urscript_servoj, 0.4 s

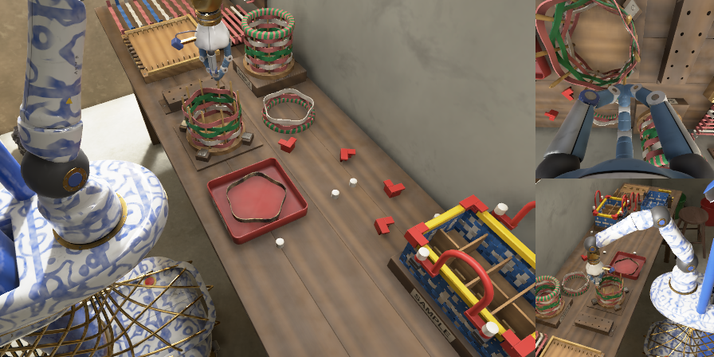R joints -29 24 -1 93 0 63 -33, 476 221 165, 0 -1 -100, 49 87 -1, 0, tips 0 -7 147, 4 2 146, -4 2 146. Torso joints 476. Base. Camera 195 -593 757, 29 56 -77, 88 -48 -1
servoj([-0.5076, 0.4108, -0.0234, 1.6297, 0.0067, 1.1071, -0.5711])
rq_move(255)
set_thumb([0.000, -0.007, 0.147])
set_index([0.004, 0.002, 0.146])
set_middle([-0.004, 0.002, 0.146])
set_torso([0.476])
set_base([0.000, 0.000, 0.0000])

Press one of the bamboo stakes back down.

servoj([-0.5139, 0.4175, -0.0202, 1.6458, 0.0061, 1.0853, -0.5615])
set_thumb([0.000, -0.002, 0.143])
set_index([-0.003, -0.002, 0.142])
set_middle([0.002, -0.002, 0.142])
